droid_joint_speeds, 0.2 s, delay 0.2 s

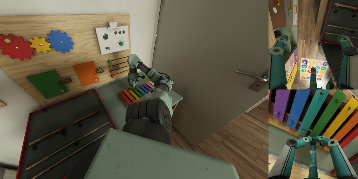R joints -32 64 54 89 118 -137 -22, 222 -689 80, 0 0 -100, 64 77 0, 8, tips 0 -12 146, 10 5 145, -12 6 146. L joints 113 19 -103 70 -105 113 -79, 577 117 291, 0 0 -100, 0 -100 0, 142, tips 0 82 147, 71 -41 147, -71 -41 147. Torso joints 248. Base. Head -75 41. Camera 47 -84 591, 20 -72 -66, -96 -27 0

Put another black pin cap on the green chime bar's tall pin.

[0.06, -0.03, -0.06, -0.02, -0.08, 0.04, -0.06, 1.00, 0.000, 0.000, 0.000, 0.000, 0.000, 0.000, 0.000, 0.000, 0.000, 0.00, 0.00, 0.00, 0.00, 0.00, 0.00, 0.00, 0.00, 0.000, 0.000, 0.000, 0.000, 0.000, 0.000, 0.000, 0.000, 0.000, 0.000, 0.000, 0.000, 0.00, 0.00, 0.00]
